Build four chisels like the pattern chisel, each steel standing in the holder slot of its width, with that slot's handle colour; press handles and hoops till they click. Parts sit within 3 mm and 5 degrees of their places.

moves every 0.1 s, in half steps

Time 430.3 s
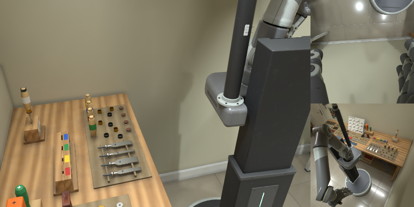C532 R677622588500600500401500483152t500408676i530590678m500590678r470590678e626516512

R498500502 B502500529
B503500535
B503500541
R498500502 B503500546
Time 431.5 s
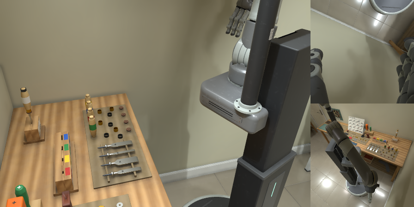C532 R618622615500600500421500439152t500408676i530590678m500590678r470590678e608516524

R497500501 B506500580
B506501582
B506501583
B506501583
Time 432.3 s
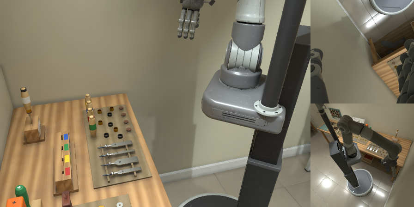C532 R549622610500600500461500408152t500408676i530590678m500590678r470590678e586516526

B506501581
B505501579
B505501576
B506501573
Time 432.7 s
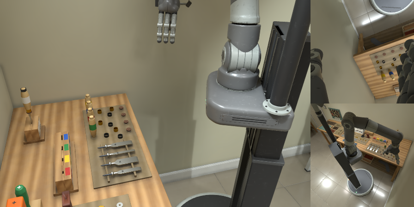C532 R516622593500600500487500401152t500408676i530590678m500590678r470590678e575516523

B506501571
B505500567
B504500563
B504500558
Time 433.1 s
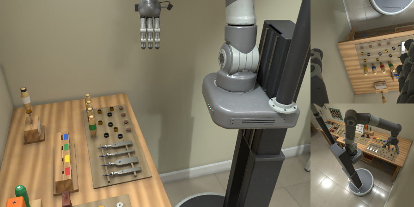C532 R497622578500600500505500400152t500408676i530590678m500590678r470590678e567516518

B504500554
R500500502 B504500550
B503500545
B502500539
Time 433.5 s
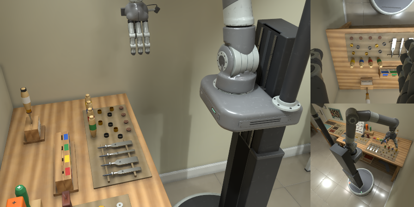C532 R482622560500600500522500402152t500408676i530590678m500590678r470590678e562516514

B502500533
B502500527
R500500500 B502500521
B501500515
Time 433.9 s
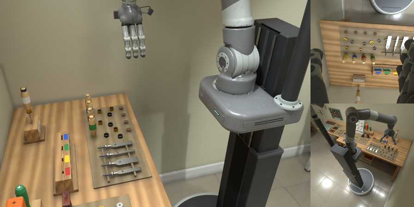C532 R477622551500600500529500404152t500408676i530590678m500590678r470590678e559516511

R502500502 B501500509
hold
hold
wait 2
Ri500503499r500503499
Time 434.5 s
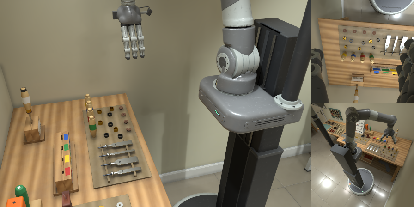C532 R476622550500600500530500405152t500408676i530590678m500590678r470590678e559516510

Ri500513494r500513494
Ri500520490r500520490
Ri500527483r500527483
Ri500521485r500521485
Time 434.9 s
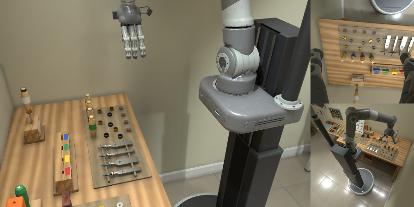C532 R476622550500600500530500405152t500407676i530610668m500590678r470610668e559516510

Ri500513489r500513490
Ri500507494r500507494
hold
Rt500501500m500499500
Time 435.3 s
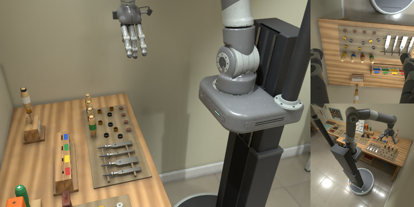C532 R476622550500600500530500405152t500407676i530624657m500590678r470624658e559516510

R499502492500504500500t500509500m500491500
R497508479500512500500t500512500m500488500
R497514467500522500500t500511499m500489499
R496520459502530502500t500509499m500490499
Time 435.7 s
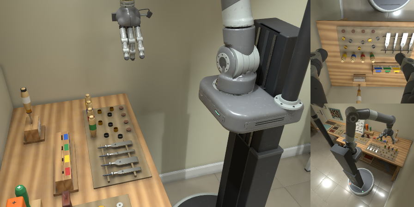C532 R476623547500600500524500403138t500417676i530625657m500579679r470625657e559516509

R494522455502534502500t500507500m500489500
R496524455500536502500t500507500m500488500
R496526457500536502500t500507500m500488500
R496526459500536500500t500507500m500488500
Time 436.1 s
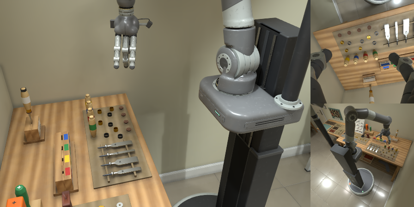C532 R475629537499600501494501400113t500427676i530625657m500564678r470625657e558515505

R496524459500536500500t500508500m500488500
R495524461500536502500t500508499m500488500
R495524463500536502500t500509500m500488500
R497526463500536502500t500509500m500488500
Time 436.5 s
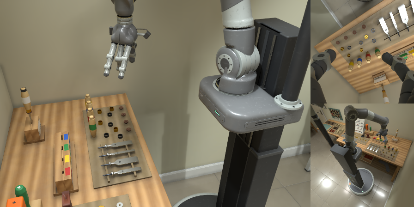C532 R474634528499600502466501406089t500436676i530625657m500549678r470625657e557515504

R495526463500536502500t500510500m500488500
R495524463500536502500t500510500m500488500
R497524465502536502500t500510500m500488500
R497524465502536502500t500510500m500488500
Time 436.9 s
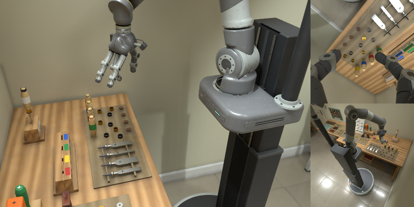C532 R473640520498600503441501419064t500447676i530625657m500535678r470625657e554516503

R497524465500536502500t500511500m500488500
R495524467500536502500t500512500m500489500
R497526467500536500500t500512500m500495500
R497526467500536500500t500512500m500496500
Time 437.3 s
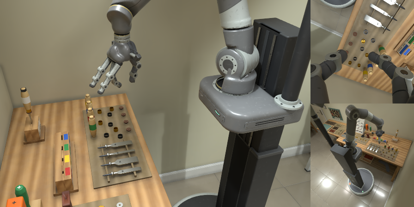C532 R472646512499600504421501439039t500459676i530625657m500522678r470625657e551516503

R497524467500536502500t500513500
R497522467502536502500t500513500
R497524467502536502500t500502499m500498499
R494526469500536502500t500510497i500496503m500484494r500496503
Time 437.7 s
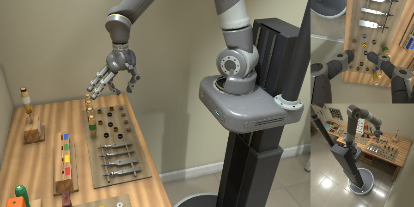C532 R471651505499600505407501463024t500472676i530625657m500520678r470625657e547517502

R496526469500536502500t500505500i500500501m500501500r500500501
R496524469500536502500t500510497i500498502m500490496r500499501e480508501
R497524467500536502500t500519493i500495504m500477489r500495504e478508501
R497524467500536502500t500502500i500501500m500500501r500501499
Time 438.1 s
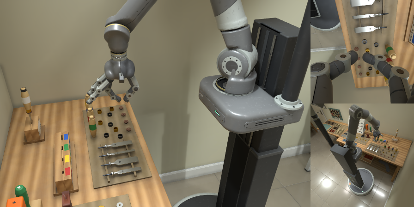C532 R470657498499600505400500491000t500483673i530622659m500505672r470622659e542519502

R497526467502536502500t500495503i500503497m500515506r500503498
R496526469502536502500
R496526469500536502500
R497526467500536502500
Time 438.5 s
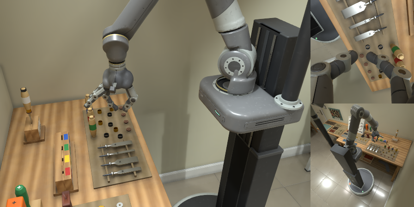C532 R470662492500600507401499515015t500479675i530624657m500518678r470625657e536521499

R495526467500536502500
R495526465500536502500
R497526467500536500500
R497528467500536500500
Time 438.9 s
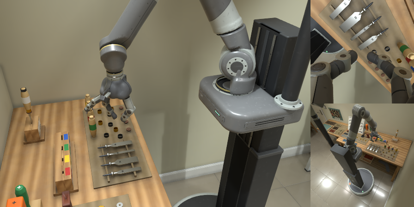C532 R469668485501600507409498542018t500478676i530625657m500520678r470625657e529524495

R497528467502536502500
R497528465502536502500
R497528465500536502500
R495530465500536502500
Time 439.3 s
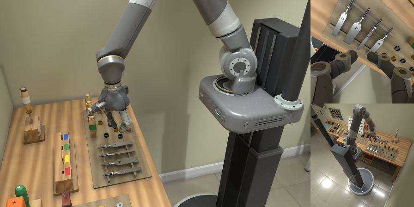C532 R468675476502600507427497569018t500478676i530625656m500520678r470625657e523527490

R495530465502536502500e473518478
R495532461502536502500e473520476
R495532461500534502500e474520470
R495534461500534502500
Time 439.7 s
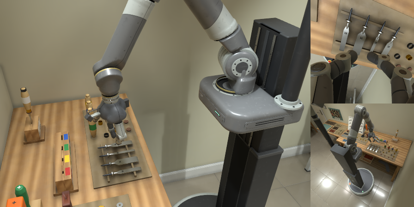C532 R467682468503600507449496586018t500478676i530625656m500520678r470625657e517532484

R495534461500536502500
R496536459500534502500
R496536459500524502500
R496534459
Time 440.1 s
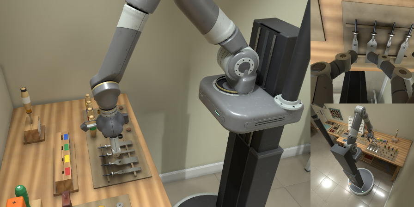C532 R466690459504600506471495596018t500478676i530625656m500520678r470625657e511537476

R496524471500502500500
R500510488
hold
hold
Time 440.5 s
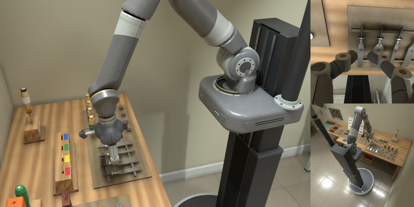C532 R465693455504600507472495596018t500478676i530625656m500520678r470625657e509540473

R500502500
R502512502
R503524505
R503534505
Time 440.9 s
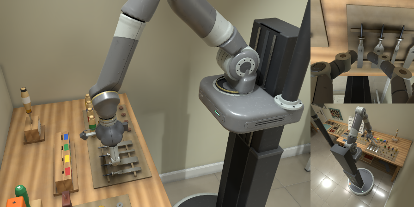C532 R466696456504600506472495596018t500478676i530625656m500520678r470625657e508542472

R502542502
R502546502
R502546500
R502540500
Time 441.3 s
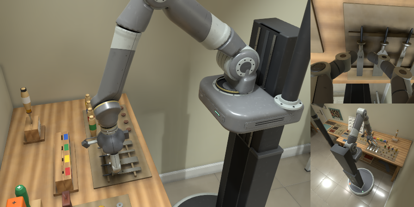C532 R466706456504600506472495596018t500478676i530625656m500520678r470625657e502548470

R502534500
R500528500
R500522500e488516498
R500516500e492512501
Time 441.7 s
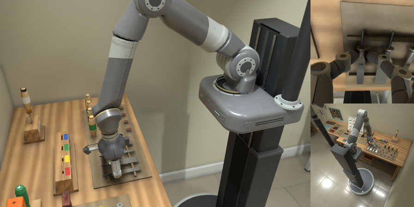C532 R466713456504600506472495596018t500478676i530625656m500520678r470625657e499553468

R500510502e496506499
Re498502500
hold
hold
Rt500504500m500496500
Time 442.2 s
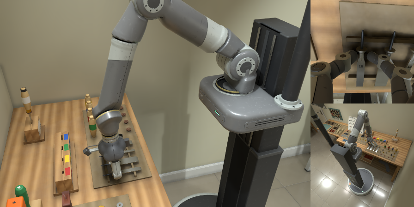C532 R466714456504600506472495596018t500478676i530625656m500520678r470625657e498554468

Rm500495500
Rt500505500m500495500
Rt500505500m500495500
Rt500505500m500495500
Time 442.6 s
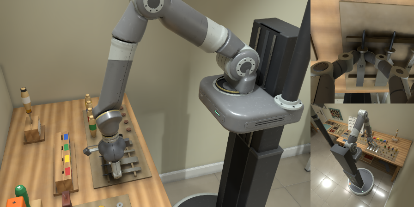C532 R466714456504600506472495596007t500483676i530625656m500514678r470625657e498554468

Rt500505500m500494500
Rt500506497i500499502m500488495r500499501
Rt500520490i500496503m500468482r500496503
Rt500532480i500493506m500452465r500493506
Rt500535478i500492506m500449461r500493506
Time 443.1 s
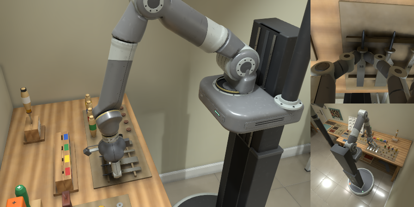C532 R466714456504600506472495596002t500486675i530621660m500512678r470621660e498554468

Rt500535479i500492506m500449461r500492506
R500496500i500492506r500492506
R500490500i500492505r500492506
R500484500i500492505r500492505
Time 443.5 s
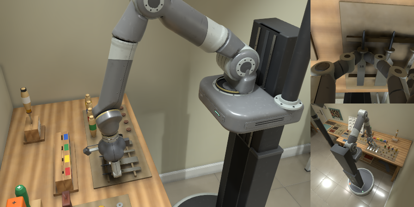C532 R466713456504600506472495596001t500487674i530611667m500512678r470612667e499553468

R498478500i500492505r500493504
R492470501499500504500i500492505m500448461r500496502
R484464502499500508500i500492504r500495503
R477460503496500516500i500492504r500494503
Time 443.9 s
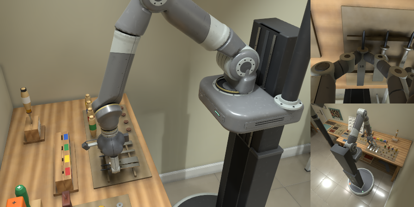C532 R464707456501600506472495596001t500487674i530601673m500512678r470604672e502548469

R473458504492500525500i500493503
R471456504492500531500
R473458504491502533500r500496502
R473462504491502535500
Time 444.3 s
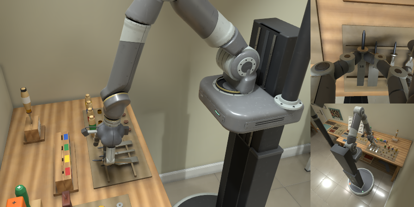C532 R458698457479598500474495596001t500487674i530595676m500512678r470598675e511540467

R473464504491500535500
R473466504491500533500
R473468504491500533500e525496453
R471470504491500535500e519504454
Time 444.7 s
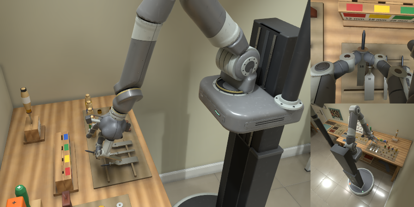C532 R451690458455589493475495597001t500487674i530595676m500512678r470596676e518536459

R471472504491500535500e509510463
R471472506491500535500e498514471
R469472506491502535500
R469474504491502535500
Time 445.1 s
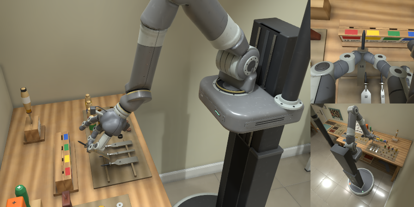C532 R444683459433573487477496597001t500487674i530595676m500512678r470596676e518539453

R469476504491500535500
R467476505491500535500
R465478507491500535500
R465478505489500535500
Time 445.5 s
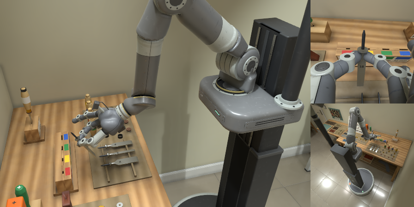C532 R436677460417553483478497597001t500487674i530595676m500512678r470596676e511546452

R463480503489500535500e453552501
R457482504491500535500e453556503
R453486503491500535500e448564511
R453492505489500535500e445570518
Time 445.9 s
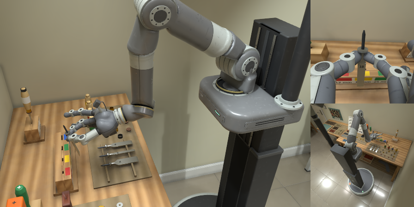C532 R428673460407532480478498598001t500487674i530595676m500512678r470596676e501557453

R453500505489500533500
R461510505492500527500
R471514502495500520500
R486508502
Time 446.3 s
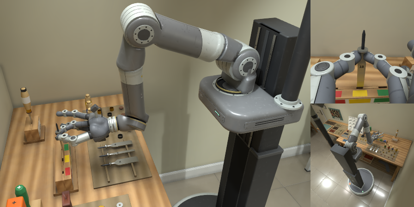C532 R418674462403508479479499598001t500487674i530595676m500512678r470596676e491571458

hold
R502500500500500502500
hold
hold
